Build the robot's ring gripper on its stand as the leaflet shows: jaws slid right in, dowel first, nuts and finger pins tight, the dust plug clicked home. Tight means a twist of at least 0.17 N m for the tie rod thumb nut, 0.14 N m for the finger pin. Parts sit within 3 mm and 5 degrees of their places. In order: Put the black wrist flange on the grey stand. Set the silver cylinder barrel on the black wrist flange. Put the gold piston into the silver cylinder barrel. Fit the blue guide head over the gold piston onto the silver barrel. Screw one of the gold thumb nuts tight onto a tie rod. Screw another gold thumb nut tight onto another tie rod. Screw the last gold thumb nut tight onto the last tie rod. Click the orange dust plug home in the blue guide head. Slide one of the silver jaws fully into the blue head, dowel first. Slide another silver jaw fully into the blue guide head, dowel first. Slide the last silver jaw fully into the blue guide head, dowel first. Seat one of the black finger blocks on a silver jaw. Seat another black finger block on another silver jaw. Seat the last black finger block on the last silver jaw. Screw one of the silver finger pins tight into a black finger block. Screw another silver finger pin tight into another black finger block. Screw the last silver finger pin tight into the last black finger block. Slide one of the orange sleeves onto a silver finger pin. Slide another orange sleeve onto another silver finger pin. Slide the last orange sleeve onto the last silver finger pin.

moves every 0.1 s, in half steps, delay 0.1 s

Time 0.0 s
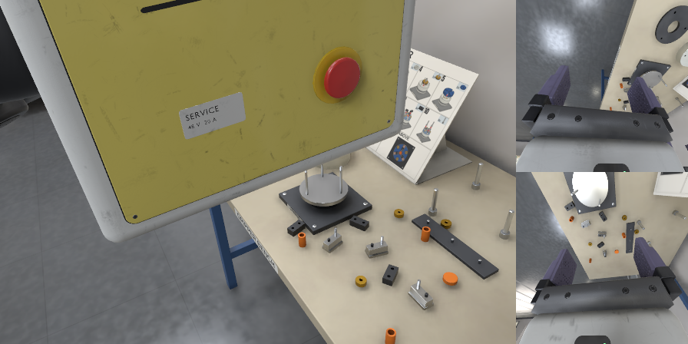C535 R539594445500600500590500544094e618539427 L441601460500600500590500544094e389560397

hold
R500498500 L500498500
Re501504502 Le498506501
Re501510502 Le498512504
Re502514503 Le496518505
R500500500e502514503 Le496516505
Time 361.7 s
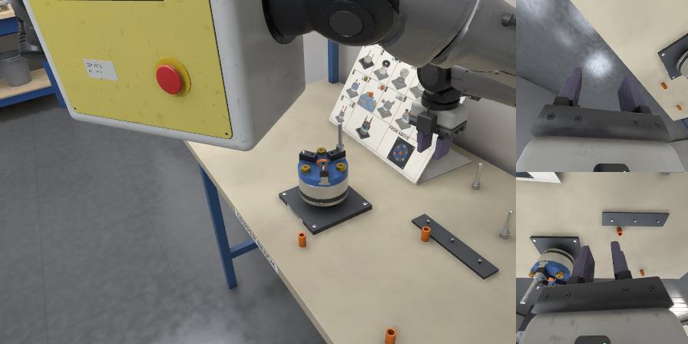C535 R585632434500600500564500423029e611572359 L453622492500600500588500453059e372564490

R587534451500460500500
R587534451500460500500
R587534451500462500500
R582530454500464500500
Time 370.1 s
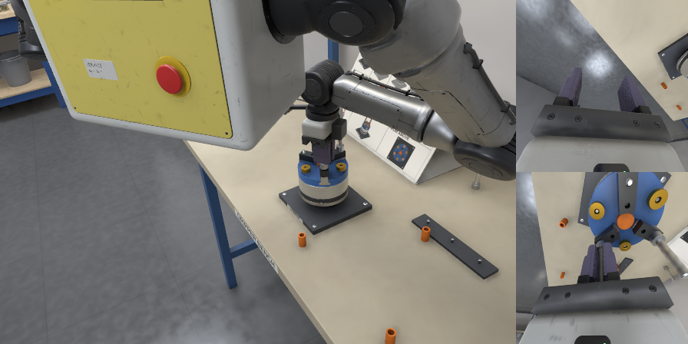C535 R526635442500600500562500578009e586598388 L453622492500600500588500453059e372564490

R501504502499612498500
R501506502499612498500e465528475
R501506502499612498500e486512489
R501506502499612498500e493506495
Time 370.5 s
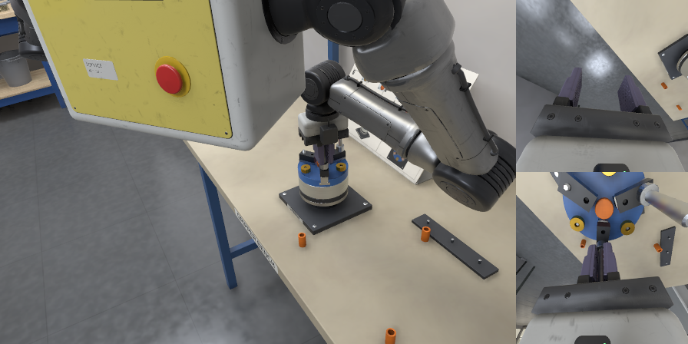C535 R526635442500600500599500511009e578606382 L453622492500600500588500453059e372564490

R501506502499610498500e496504497
R501506502499610498500e495504496
R503506501499612498500e496504497
R502506499499612498500e499502498
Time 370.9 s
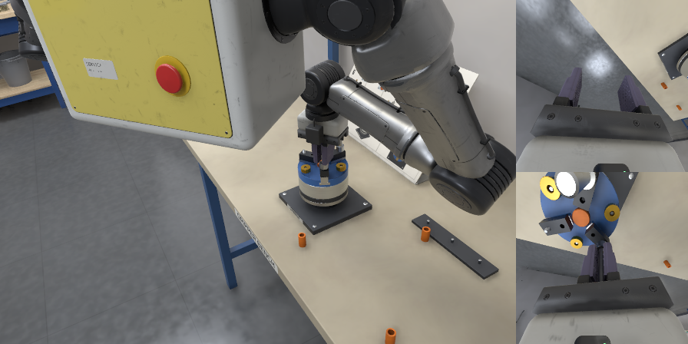C535 R526635442500600499578500437009e577606381 L453622492500600500588500453059e372564490

R502506499499612498500e503498501
R503506501499612498500e487510491
R503506501499604498510
R502506499499568498500
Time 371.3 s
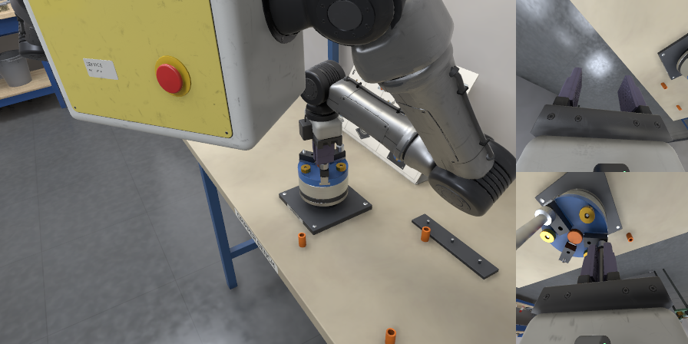C535 R526635442500600499510499400009e576607381 L453622492500600500588500453059e372564490

R502506499499530498500
hold
hold
hold
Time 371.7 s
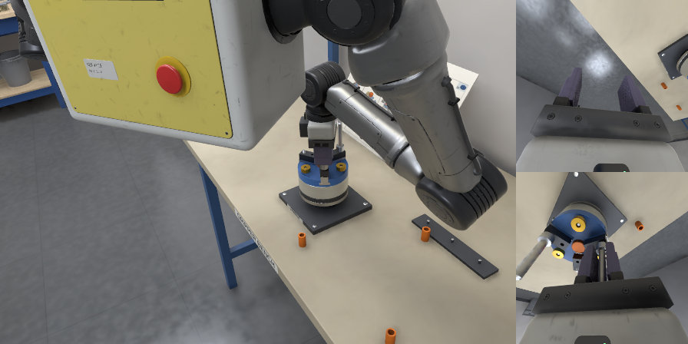C535 R526635442500600499479499402019e571610378 L453622492500600500588500453059e372564490

hold
hold
hold
R501500502502454499500
R501500502503408501500e555464528
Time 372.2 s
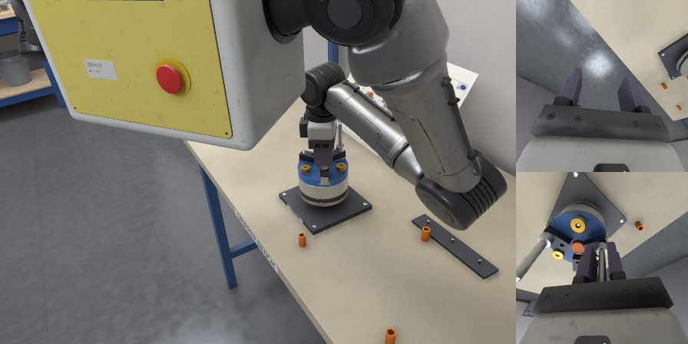C535 R526635442501600499481499402019e571610378 L453622492500600500588500453059e372564490

R503500501503386501500
R502500499500386500500
R497500499498386501500
R500500500498386501500e542456539
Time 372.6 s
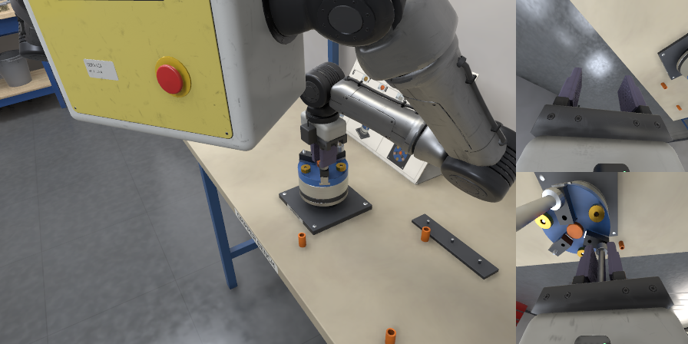C535 R526635442501600501558500418019e582603384 L453622492500600500588500453059e372564490

R503500501498386501500
R500500500500386500500
R498500501500388500500
R500500500500388500500
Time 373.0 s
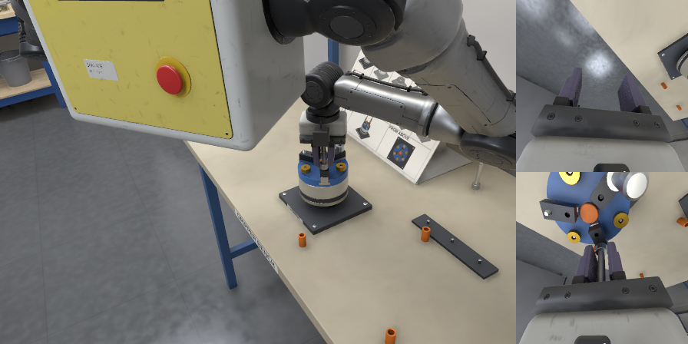C535 R526636442500600501599500487019e590594392 L453622492500600500588500453059e372564490

R502500499500388500500e525454536
R500500500500386500500
R500500500500386500500
R500500500499386498500
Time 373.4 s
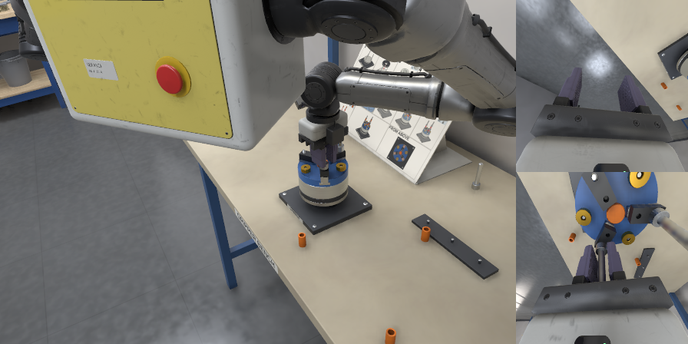C535 R526636442500600501578499563019e595585399 L453622492500600500588500453059e372564490

R500500500499386498500
R498498501498386501500
R500500500498388501500
R500500500500386500500e508452538
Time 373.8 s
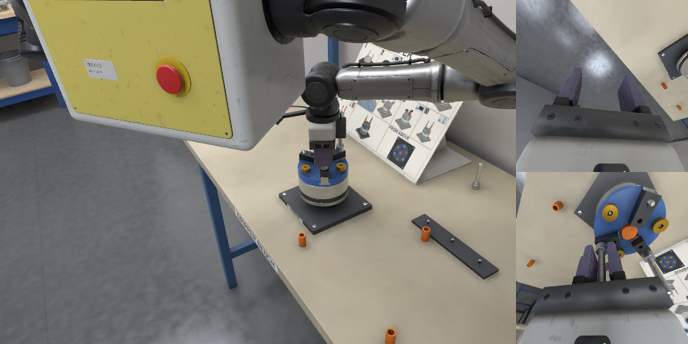C535 R526636442500600500507500600019e598577406 L453622492500600500588500453059e372564490

R500500500500386500500
R500498500500386500500
R500500500500388500500
R500500500500388500500
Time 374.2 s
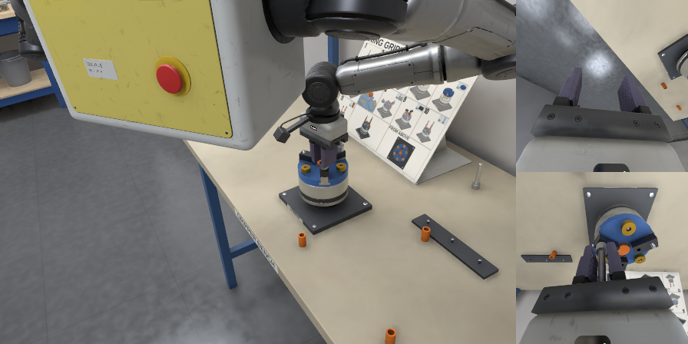C535 R526636442500600500432500573019e599567413 L453622492500600500588500453059e372564490

R500500500500388500500
R500498500500386500500
R500498500500386500500
R500500500500386500500
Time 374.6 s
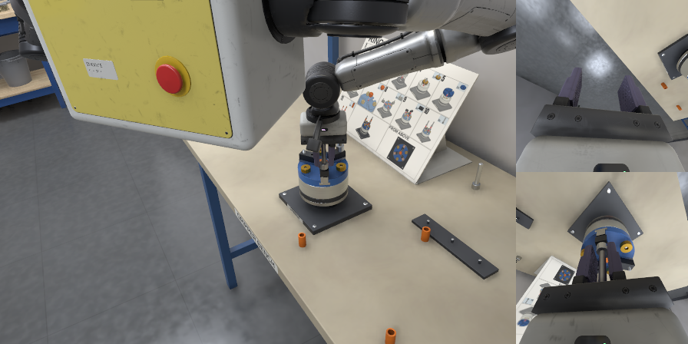C535 R526636442500600500400500501019e599558421 L453622492500600500588500453059e372564490

R500500500500386500500
R500500500499394498481
R501498502499432498500
hold
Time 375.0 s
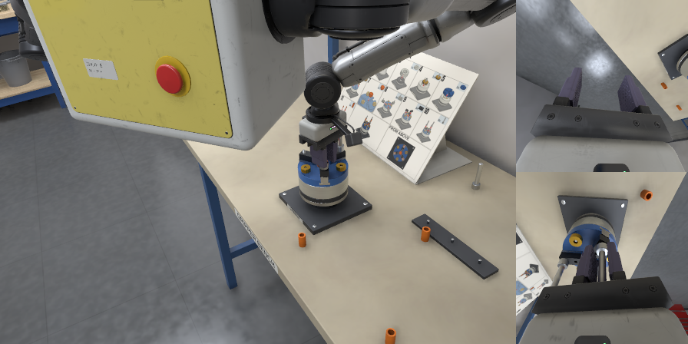C535 R526636442500600500428501431019e595549429 L453622492500600500588500453059e372564490

R500500500
hold
hold
hold
hold
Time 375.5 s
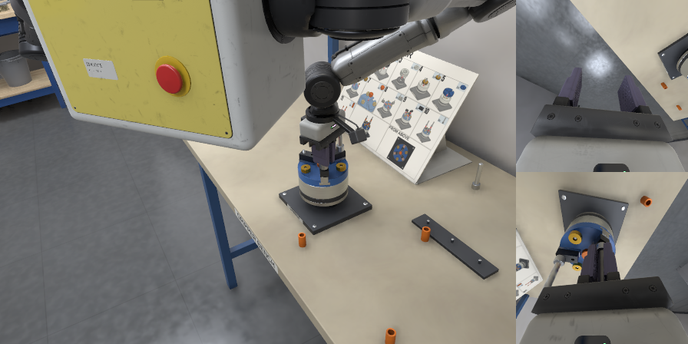C535 R526636442500600500431500428009e594547430 L453622492500600500588500453059e372564490

R500500500501544502500
R500500500501588502500
R501500502500608500500
R501502502500610500500
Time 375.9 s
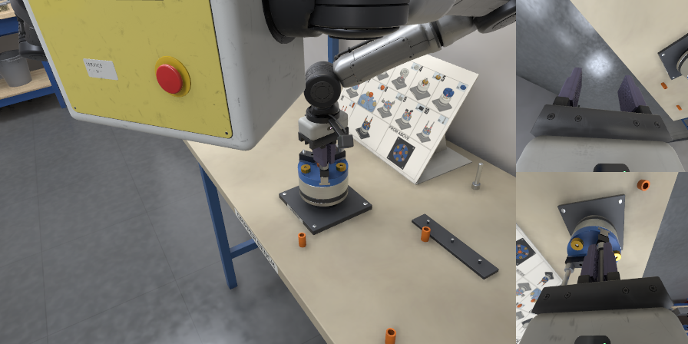C535 R526636442500600500408500460009e596551427 L453622492500600500588500453059e372564490

R501502502502610499500
R501502502502610499500
R501502502500610500500
R501502502502610499500
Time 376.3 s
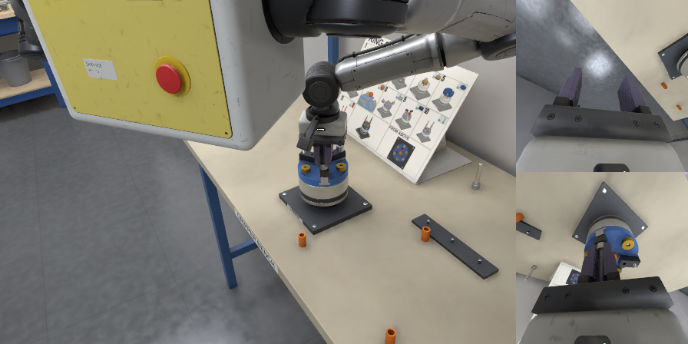C535 R526636442500600499407500538009e599561419 L453622492500600500588500453059e372564490

R501502502502612499500
R501502502502612499500
R501502502500610500500e497538468
R501502502502610499500
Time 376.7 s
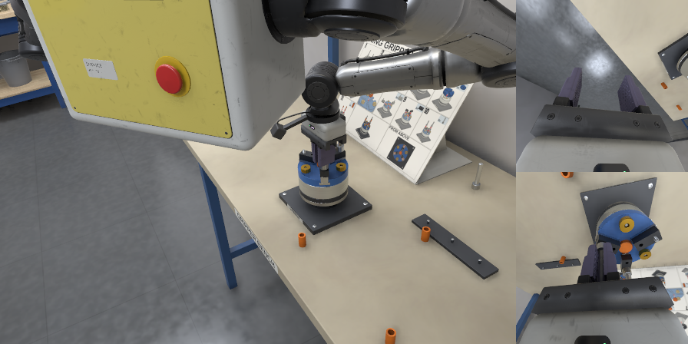C535 R526636442499600500462500593009e599570411 L453622492500600500588500453059e372564490

R501502502502610499500
R501502502500610500500
R503502501500610500500
R503502501500610500500
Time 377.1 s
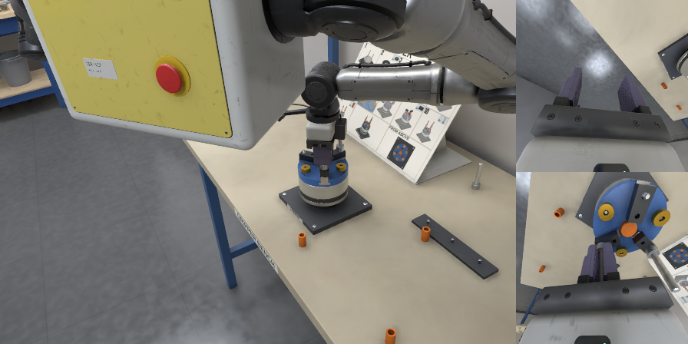C535 R526636442499600500539500592009e598578404 L453622492500600500588500453059e372564490

R502502499499612498500
R500502500499612498500e482538473
R500502500499610498500
R502502499500610500500
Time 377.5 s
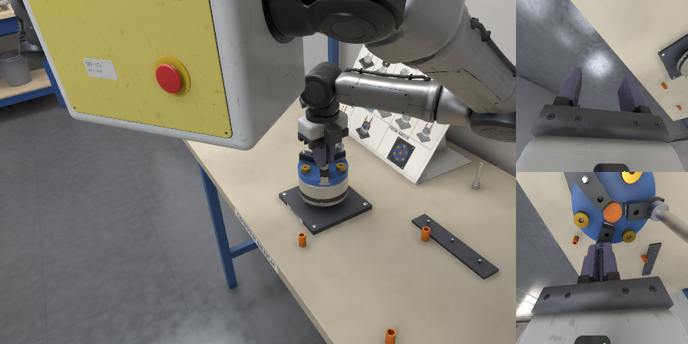C535 R526636442500600500593500536009e594587398 L453622492500600500588500453059e372564490

R502502499500610500500
R500502500500610500500
R500502500499610498500
R500502500500610500500e467538470
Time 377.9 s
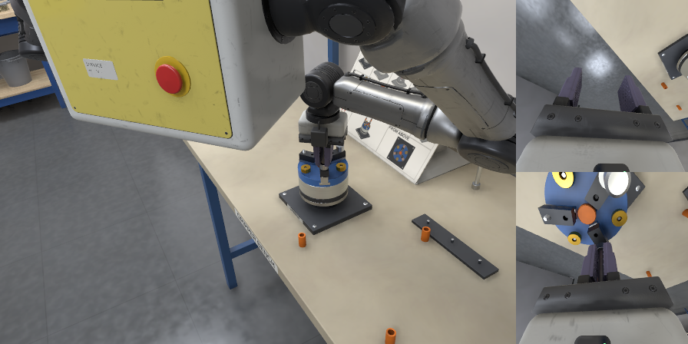C535 R526636442500600501591500459009e589595390 L453622492500600500588500453059e372564490

R500502500500610500500
R500502500500610500500
R500502500500610500500
R500502500500604500510e452536468
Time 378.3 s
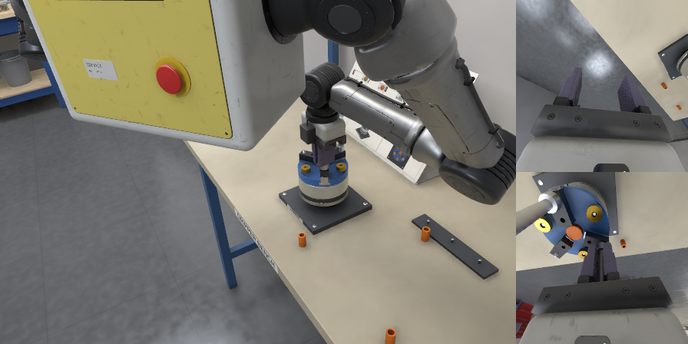C535 R526636442500600500534500406009e581603384 L453622492500600500588500453059e372564490

R500502500500568500500
hold
R500502500500504500500
hold
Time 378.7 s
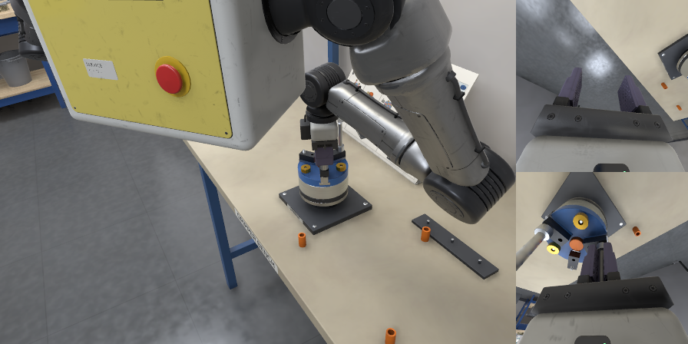C535 R526636442500600500494500400014e574608379 L453622492500600500588500453059e372564490

hold
hold
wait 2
R500500500500454500500
R500500500500408500500
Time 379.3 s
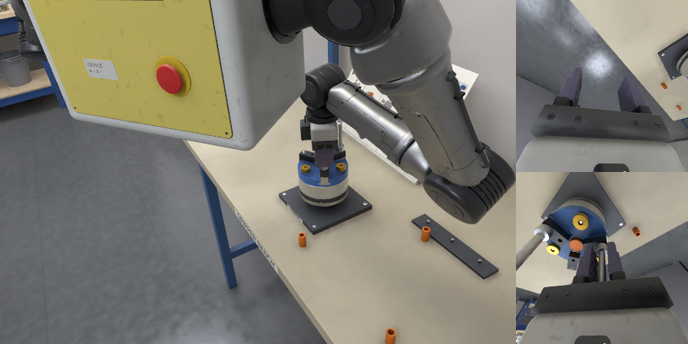C535 R526636442500600500495500400019e574608379 L453622492500600500588500453059e372564490

R503498501500386500500e555456537
R501500502500386500500
R500500500500386500500
R500500500498386501500
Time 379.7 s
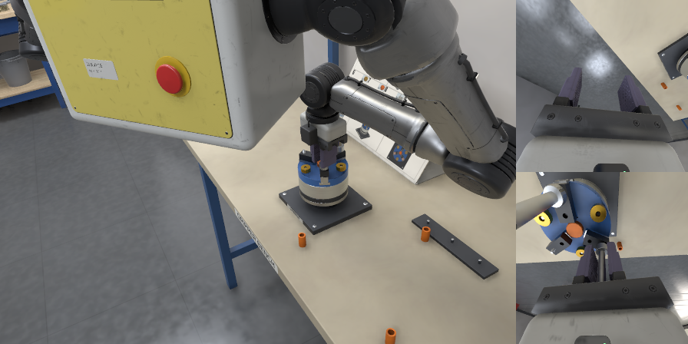C535 R526636442501600500562500422019e584601386 L453622492500600500588500453059e372564490

R500498500498386501500
R501500502500388500500e533456537
R500500500500388500500
R500500500500386500500
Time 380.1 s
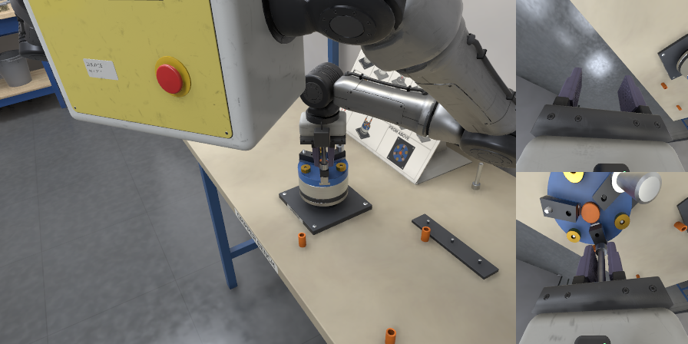C535 R526636442501600501600500492019e591592393 L453622492500600500588500453059e372564490

R500500500498386501500
R500500500500388500500
R500498500500388500500e519454537
R500498500500386500500
